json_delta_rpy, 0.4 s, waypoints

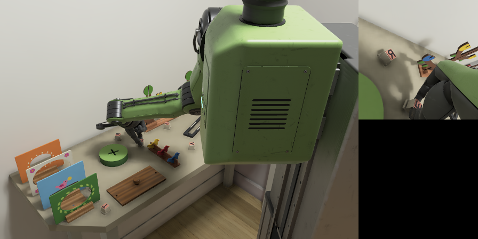R 296 -565 30, -35 2 -94, -8 -100 1, 4, tips 15 33 124, 16 59 125, 7 44 66, -10 41 58. Base. Camera 194 521 818, -3 -84 -54, -100 3 2

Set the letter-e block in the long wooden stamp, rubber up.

{"arm": {"position": {"x": 0.5, "y": -2.5, "z": 37.5}, "rotation": {"roll": -3.0, "pitch": 0.8, "yaw": 0.5}, "grip": 0.00, "thumb": {"thumb_x": 0.9, "thumb_y": 13.7, "thumb_z": -4.7}, "index": {"index_x": 2.2, "index_y": -13.5, "index_z": -4.7}, "middle": {"middle_x": 0.0, "middle_y": 0.0, "middle_z": -3.0}, "ring": {"ring_x": 0.0, "ring_y": 1.0, "ring_z": -1.0}}, "base": {"forward": -0.3, "left": 0.0, "turn_left": 0.0}}
